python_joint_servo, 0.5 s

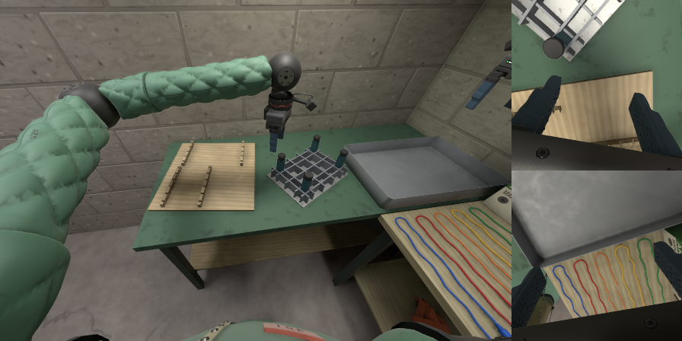R joints -3 109 8 97 109 -92 9, 624 -714 350, 0 0 -100, 0 -100 0, 110. L joints 92 22 -82 112 95 -97 -24, 627 -93 232, 0 0 -100, -91 42 0, 70. Torso joints 603. Base. Head -2 43. Camera 144 -9 567, 72 -2 -69, -3 -100 0
right.servo_j([-0.049, 1.903, 0.139, 1.689, 1.907, -1.608, 0.157])
right.gripper.move(0.110)
left.servo_j([1.604, 0.377, -1.426, 1.951, 1.651, -1.698, -0.419])
left.gripper.move(0.070)
torso.move(0.603)
base.move(0.000, 0.000, 0.000)
head.move(-0.031, 0.759)

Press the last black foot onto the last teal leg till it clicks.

right.servo_j([-0.051, 1.904, 0.140, 1.688, 1.907, -1.608, 0.156])
left.servo_j([1.609, 0.408, -1.409, 2.020, 1.676, -1.709, -0.377])
